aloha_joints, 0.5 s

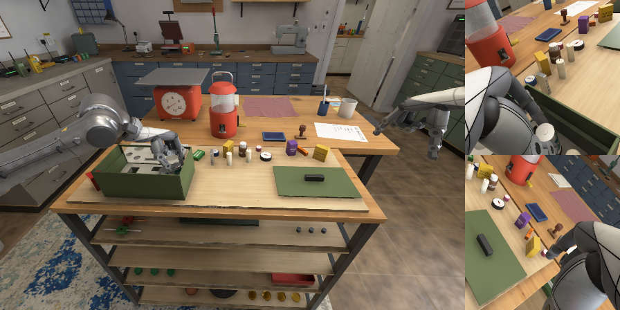R joints 56 98 -35 120 101 -64 14, 563 -393 1044, 0 0 -100, 88 48 0, 74, tips 9 -10 133, 17 112 134, 7 47 80, -11 43 72. L joints 49 68 -35 123 83 -64 38, 594 196 927, -17 -29 -94, -87 50 0, 10, tips 15 -32 134, 17 -68 135, 7 -48 68, -11 -47 60. Torso joints 581. Base. Head 3 36. Camera 142 3 1301, 81 4 -59, 5 -100 0
[0.858, 1.181, -0.612, 2.141, 1.451, -1.120, 0.657, 0.10, 0.015, -0.032, 0.134, 0.017, -0.068, 0.135, 0.007, -0.048, 0.068, -0.011, -0.047, 0.060, 0.972, 1.704, -0.603, 2.090, 1.768, -1.120, 0.243, 0.71, 0.009, -0.010, 0.133, 0.017, 0.112, 0.134, 0.007, 0.047, 0.080, -0.011, 0.043, 0.072, 0.581, 0.000, 0.000, 0.000, 0.046, 0.629]

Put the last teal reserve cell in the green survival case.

[0.842, 1.179, -0.621, 2.152, 1.415, -1.108, 0.658, 0.00, 0.016, -0.050, 0.129, 0.019, -0.051, 0.130, 0.007, -0.048, 0.068, -0.011, -0.046, 0.061, 0.972, 1.704, -0.603, 2.090, 1.768, -1.120, 0.243, 0.71, 0.009, -0.010, 0.133, 0.017, 0.112, 0.134, 0.007, 0.047, 0.080, -0.011, 0.043, 0.072, 0.581, 0.000, 0.000, 0.000, 0.046, 0.629]
